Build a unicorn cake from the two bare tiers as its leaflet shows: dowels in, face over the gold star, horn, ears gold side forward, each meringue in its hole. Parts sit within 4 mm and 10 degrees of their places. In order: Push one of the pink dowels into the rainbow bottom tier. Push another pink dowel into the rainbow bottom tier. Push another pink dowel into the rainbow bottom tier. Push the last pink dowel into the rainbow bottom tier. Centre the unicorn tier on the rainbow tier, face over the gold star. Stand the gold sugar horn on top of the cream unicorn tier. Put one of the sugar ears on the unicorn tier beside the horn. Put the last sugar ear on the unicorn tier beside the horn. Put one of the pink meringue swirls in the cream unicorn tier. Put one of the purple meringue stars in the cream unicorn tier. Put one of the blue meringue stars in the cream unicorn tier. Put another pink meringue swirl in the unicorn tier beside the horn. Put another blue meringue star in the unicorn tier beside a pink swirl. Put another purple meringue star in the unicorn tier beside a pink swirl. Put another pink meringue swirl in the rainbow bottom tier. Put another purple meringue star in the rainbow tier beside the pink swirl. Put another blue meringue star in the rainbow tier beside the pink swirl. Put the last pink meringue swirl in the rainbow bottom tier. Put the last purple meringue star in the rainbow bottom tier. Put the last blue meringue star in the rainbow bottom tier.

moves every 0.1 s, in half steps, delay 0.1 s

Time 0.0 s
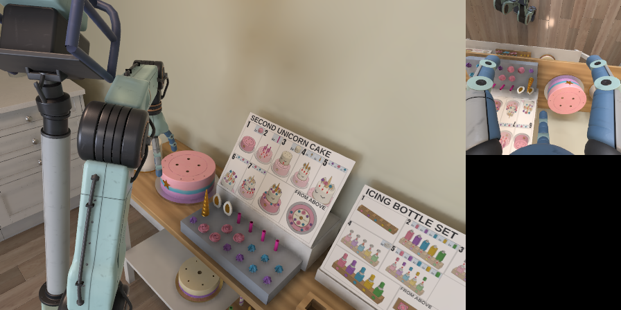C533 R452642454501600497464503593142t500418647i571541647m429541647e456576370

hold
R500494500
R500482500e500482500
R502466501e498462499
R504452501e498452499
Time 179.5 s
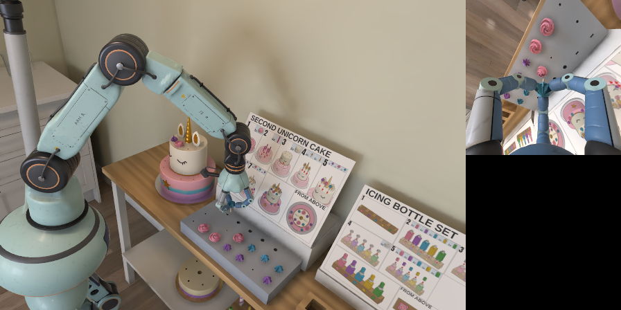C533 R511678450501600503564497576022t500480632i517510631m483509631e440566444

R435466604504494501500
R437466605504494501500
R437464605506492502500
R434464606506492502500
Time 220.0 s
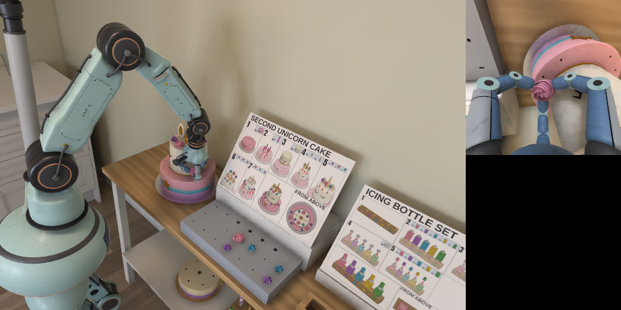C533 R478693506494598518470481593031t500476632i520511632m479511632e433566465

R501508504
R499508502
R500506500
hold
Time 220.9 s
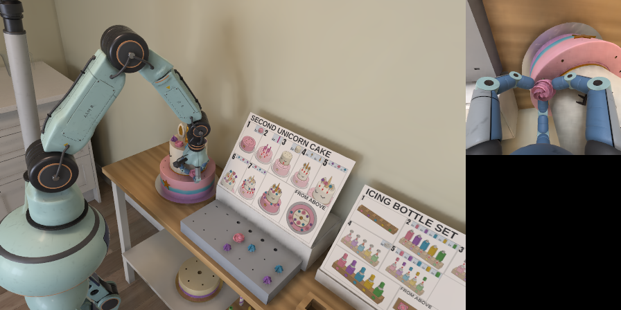C533 R478696507494598518470481593031t500476632i520511632m479511632e435568466

Rt500499500i501501500m499500500
Rt500497500i503502500m497502500
Rt500495500i504503500m496503500
Rt500495500i505503500m496503500
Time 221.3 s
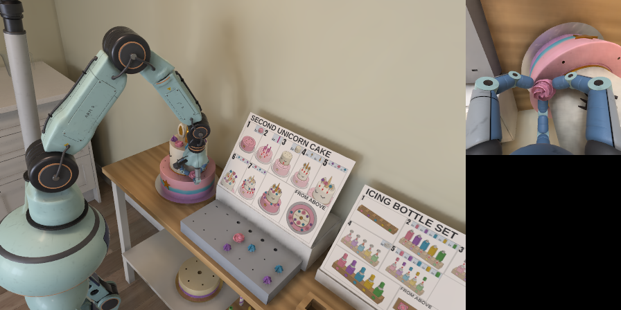C533 R478697508494598518470481593034t500474632i521512632m478512632e436569467

Rt500497500
Rt500499500
hold
hold
R502480492t500503500i496498500m503498500
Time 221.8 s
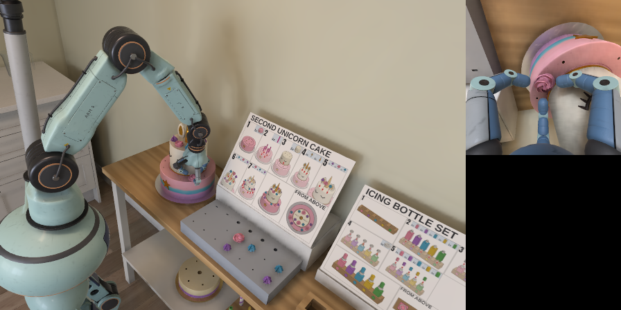C533 R478697508494598518470481593044t500469632i526515632m474515632e436569467

R507464481498496499500
R523470450497488497500t500504500
R540490420495480496500t500503499i499499499m502499499
R550506400492474498500t500499500i501500500m500501500
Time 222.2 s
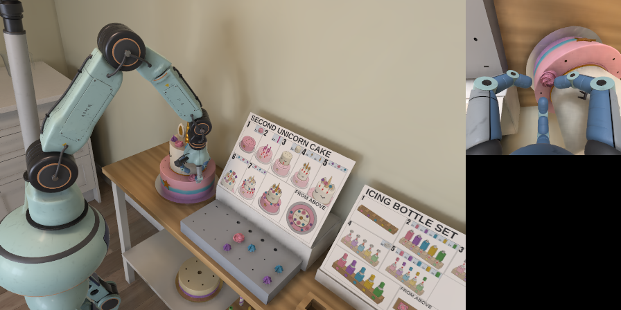C533 R480692502495598517466482592038t500472632i523513632m477513632e434566463

R551516394492472498500t500501499i498498499m503499499
R554518391493470496500t500502499i496497498m504498498
R554518393491470495500t500503499
R552520392491470495500t500500501i501501501m498501501
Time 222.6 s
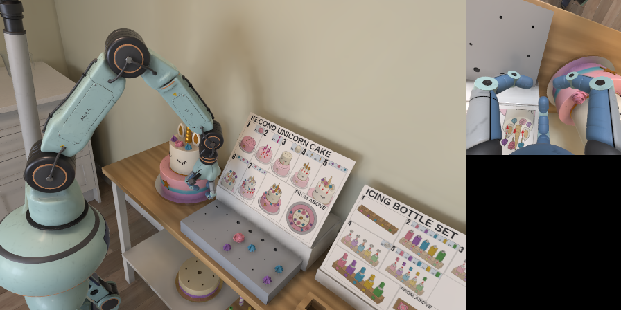C533 R491694480494599512448487584033t500474631i521512631m479512631e440568455

R551520394491472493500i503502502
R552520392492472491500i503502502
R553518395494470492500
R550518398493472494500m500500501
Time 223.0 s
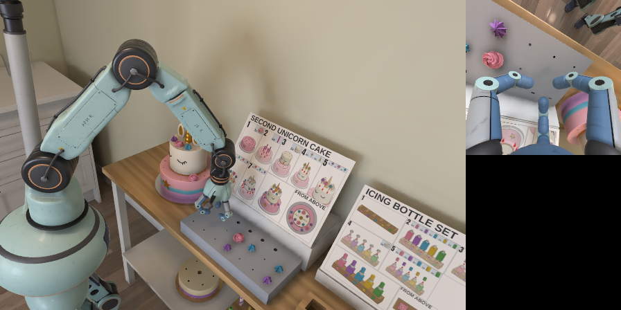C533 R502698456496600505430494571035t500474632i522512632m478513632e447572447

R546518405493474494500
R534524433493482494500
R519528464495490496500
R506518485
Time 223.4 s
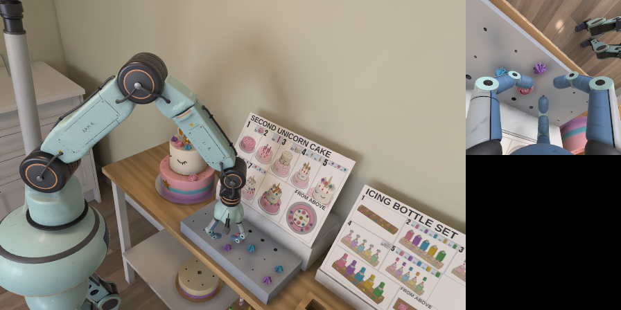C533 R512702436499600501418499558035t500474632i522513632m478513633e453577438

hold
R500500500
hold
R502504501
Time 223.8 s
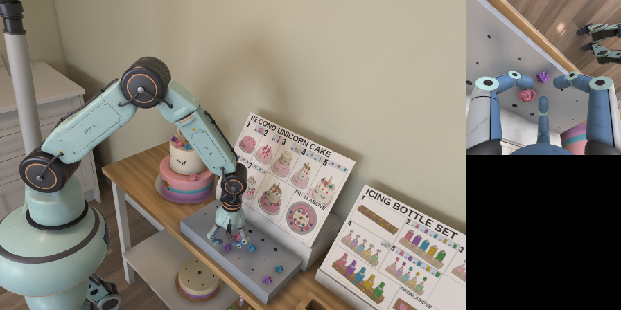C533 R513705434500600500417500556035t500474632i522513632m478513633e455578438

R499522502t500503499i497499499m503498498
R499540502t500502500i498499500m502499500
R502546501t500502499i498499499m503498499
R502540501t500499501i501500501m499500501
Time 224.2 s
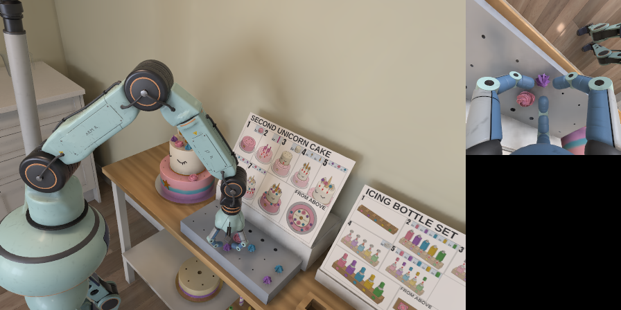C533 R513709435500600500417500556032t500476632i521512632m479512632e457581438

R500522500t500501500i498499499m502499499
Rt500499501i501500501m500500501
Rt500501499i498499499m503499499
Rt500503499i496498498m504498498
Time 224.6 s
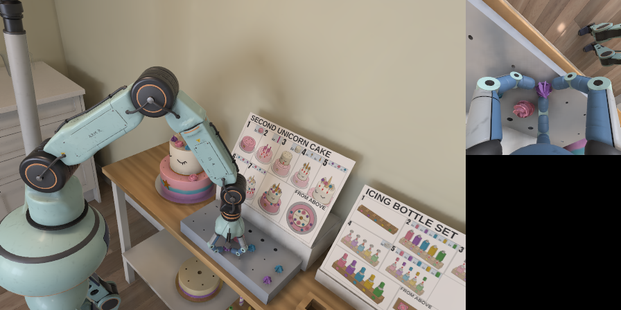C533 R513714435500600500417500556030t500476632i520511632m481511632e460584438

hold
Rm503498499
Rt500501500i498499500
Rt500501500m502499500
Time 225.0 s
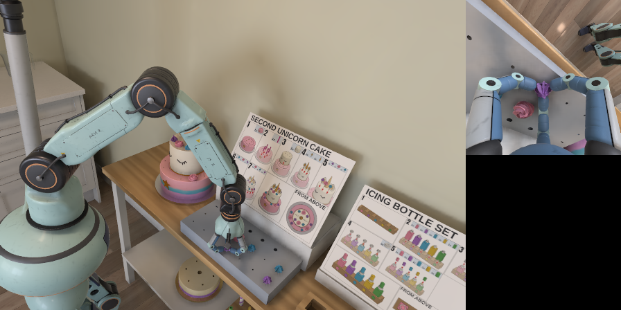C533 R513714435500600500417500556024t500479631i517510630m484509630e460584438

Rt500502500i498498500m502499500
Ri497498499
R500498500t500502500m503498499
R500478500
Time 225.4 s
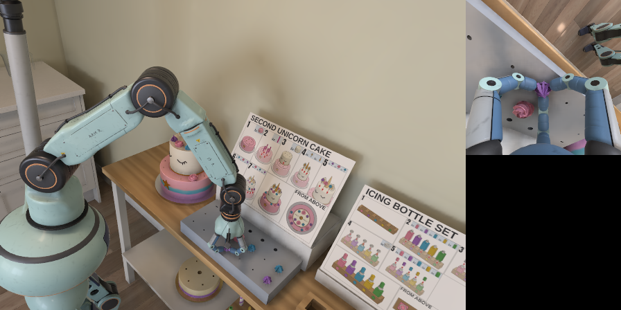C533 R513714435500600500417500556023t500480631i517510631m484509631e460584438

R500454500
R499426504
R496410513m502499499
R487412546501502502500t500503499
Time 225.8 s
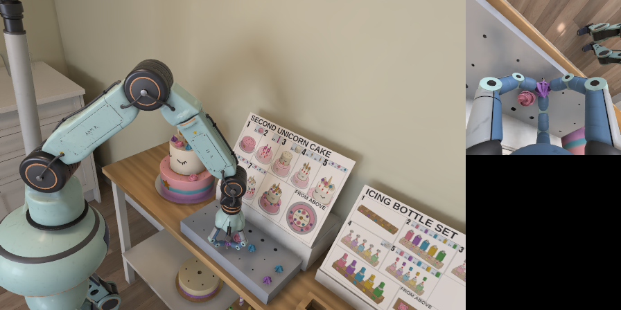C533 R513705435500600500417500556022t500479632i517510631m485509631e455578438

R477428581502506507500
R472452606504508509500
R469478616504508509500
R465490621506508508500
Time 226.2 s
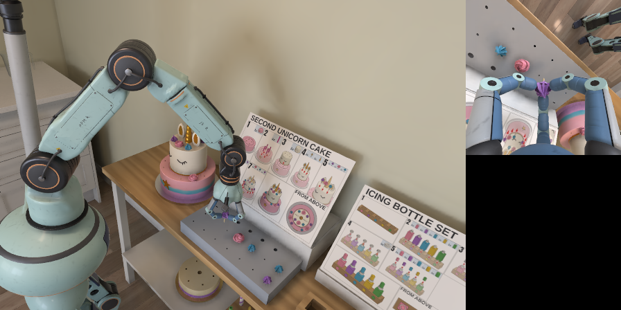C533 R508689450497600501419497559022t500480632i517510631m484509631e445570445

R463492622506510508500
R463494621506510508500
R465494623505508510500
R467494622505508510500
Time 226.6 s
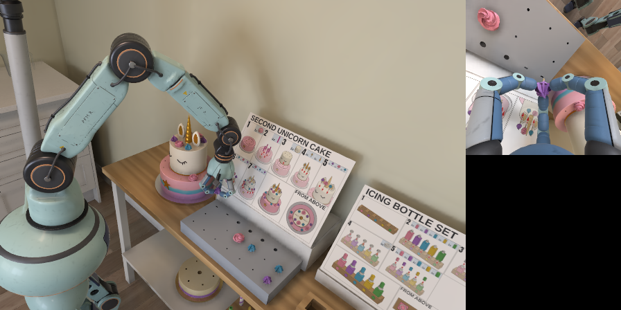C533 R500687477492600505424491564022t500480632i517510631m484509631e442569455

R466496619506508508500
R466500619507508506500
R468506605507508506500
R476522570505506505500
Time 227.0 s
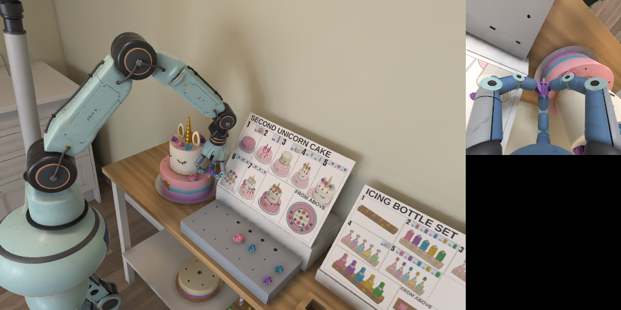C533 R493686503487599508428485568022t500480632i517510631m484509631e441572465

R486534535
R494526513
hold
hold
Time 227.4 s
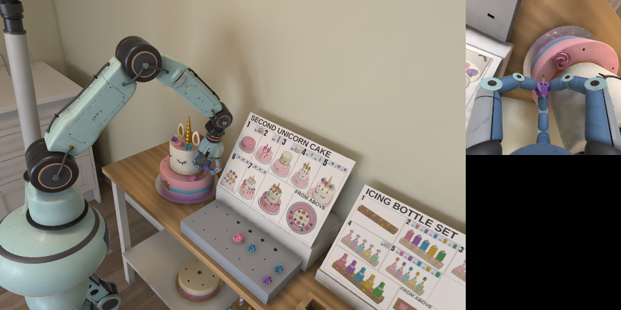C533 R489691513484598510431482570022t500480632i517510631m484509631e442575471

hold
R500510500
R499518502
R501518504
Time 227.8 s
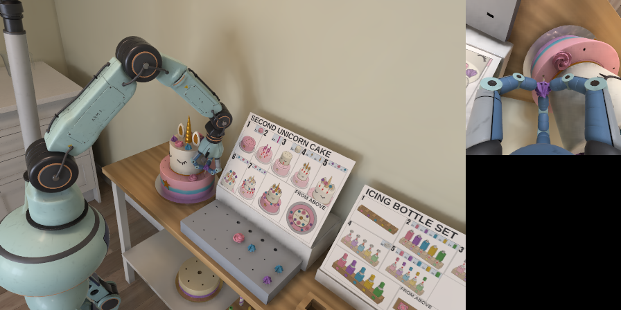C533 R489692513485598511431482570022t500480632i517510631m484509631e442575471

R501510504
R499508504
R498508501
R498506499
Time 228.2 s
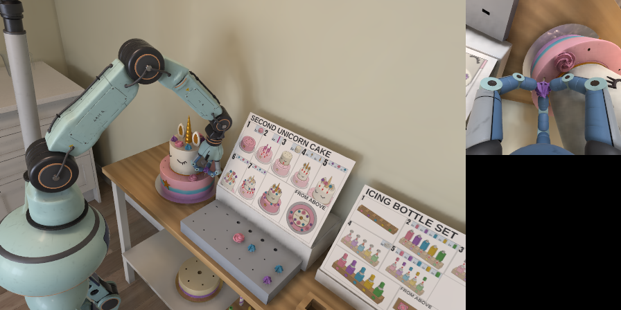C533 R489695514485598511431482570022t500480632i517510631m484509631e444577472

hold
hold
R500506500
R499510502t500502499i498498500m502500500
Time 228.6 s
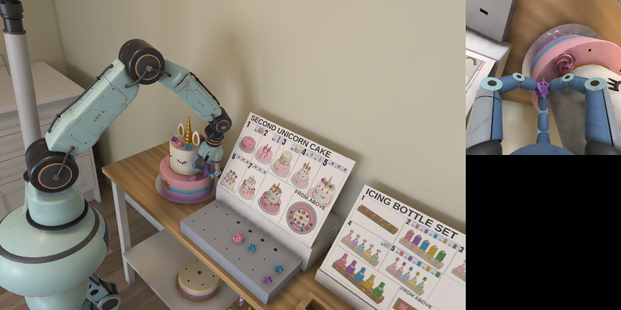C533 R489695514485598511431482570022t500480632i517510631m484509631e444577472

R498508501t500501500i499499500m501500500
Rt500499500i501500500m499500500
R500500500t500497500i503502499m497501499
Rt500496499i503502499m496502499
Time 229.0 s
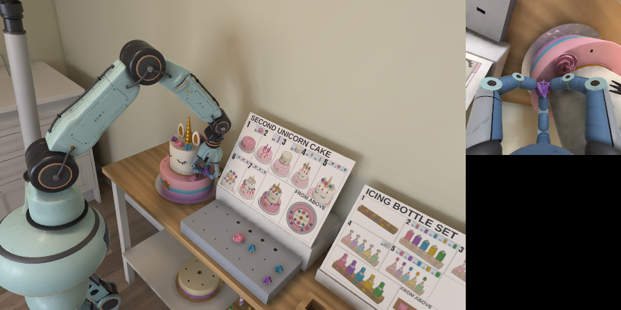C533 R489697514485598511431482570024t500479632i518510632m484509631e444578472

Rt500497500
Ri502501501m497502501
Rt500499501
Rm498501501
Rm498501501
hold
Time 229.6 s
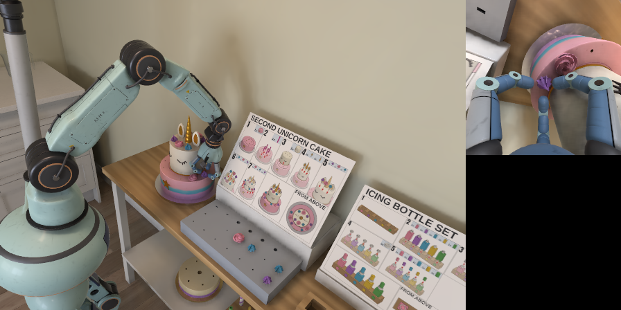C533 R489697514485598511431482570033t500475633i521512632m479512632e444578472

Ri501500501
hold
R501496498
R503478497
R506454493
R520436474498504499500
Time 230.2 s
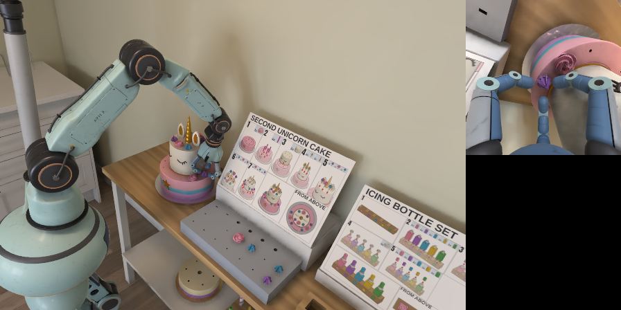C533 R489695514485598511431482570034t500475633i522512633m478513632e444577472

R535430450499506498500t500499500i501501500
R548458420497508497500
R555498401495512496500
R559522394495514495500
